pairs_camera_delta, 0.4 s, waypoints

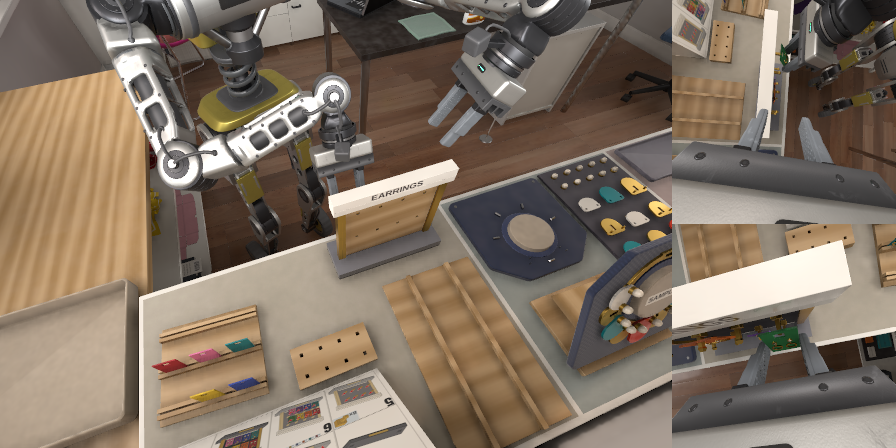R 27 -50 641, 17 83 53, -94 30 -16, 41. L 186 -166 542, -46 57 68, -21 -81 55, 45. Base. Camera 1491, -3 -55 -83

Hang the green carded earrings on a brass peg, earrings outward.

R: position x=+2 y=+8 z=+0 rotation rx=-0.2 ry=-0.1 rz=+0.0 grip=-2 | base forward=+0 left=+0 turn_left=+0.0
